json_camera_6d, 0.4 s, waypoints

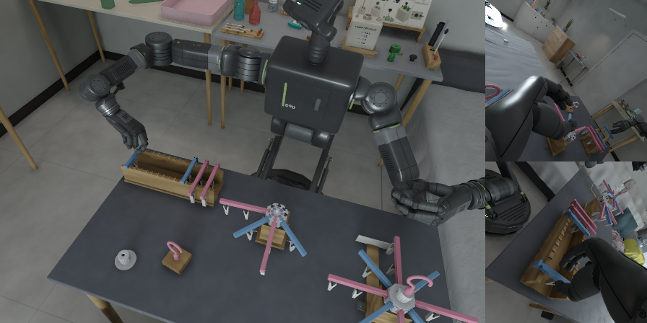R -363 -48 1042, -11 79 60, 95 25 -16, 23, tips 15 28 124, 24 66 126, 7 66 125, -10 40 66, -22 39 59. L 352 68 690, -87 -25 42, 47 -62 63, 23, tips 15 -28 124, 23 -66 125, 6 -66 125, -10 -40 66, -21 -39 59. Base. Camera 861, 6 -68 -73
{"right": {"position": [-0.363, -0.048, 1.042], "rotation": [0.276, -0.558, 0.783, 0.955, 0.251, -0.157], "gripper": 0.023, "thumb": [0.015, 0.028, 0.124], "index": [0.024, 0.066, 0.126], "middle": [0.007, 0.066, 0.125], "ring": [-0.010, 0.040, 0.066], "little": [-0.022, 0.039, 0.059]}, "left": {"position": [0.352, 0.068, 0.690], "rotation": [-0.104, -0.747, -0.657, 0.474, -0.618, 0.627], "gripper": 0.023, "thumb": [0.015, -0.028, 0.124], "index": [0.023, -0.066, 0.125], "middle": [0.006, -0.066, 0.125], "ring": [-0.010, -0.040, 0.066], "little": [-0.021, -0.039, 0.059]}, "base": [0.000, 0.000, 0.000]}

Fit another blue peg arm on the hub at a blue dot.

{"right": {"position": [-0.363, -0.031, 1.059], "rotation": [0.268, -0.555, 0.787, 0.958, 0.241, -0.157], "gripper": 0.023, "thumb": [0.015, 0.028, 0.124], "index": [0.024, 0.065, 0.126], "middle": [0.007, 0.066, 0.125], "ring": [-0.010, 0.040, 0.066], "little": [-0.021, 0.039, 0.059]}, "left": {"position": [0.352, 0.068, 0.690], "rotation": [-0.104, -0.747, -0.656, 0.474, -0.617, 0.628], "gripper": 0.023, "thumb": [0.015, -0.028, 0.124], "index": [0.023, -0.066, 0.125], "middle": [0.006, -0.066, 0.125], "ring": [-0.010, -0.040, 0.066], "little": [-0.021, -0.039, 0.059]}, "base": [0.000, 0.000, 0.000]}
